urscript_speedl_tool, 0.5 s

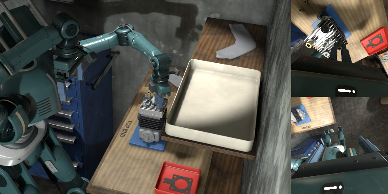R -208 713 1006, 0 100 0, -29 0 -96, 110. L 88 1019 1325, 0 100 -1, 37 -1 -93, 13. Base. Camera 1240, 2 60 80, 100 -3 0

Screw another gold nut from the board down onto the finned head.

speedl(in_tool([0.000, 0.000, 0.000, 0.00, 0.00, 0.00]), a=5) # right
rq_move(0) # right
speedl(in_tool([0.001, -0.001, 0.001, 0.01, 0.00, 1.91]), a=5) # left
rq_move(255) # left
set_base([0.000, 0.000, 0.000])
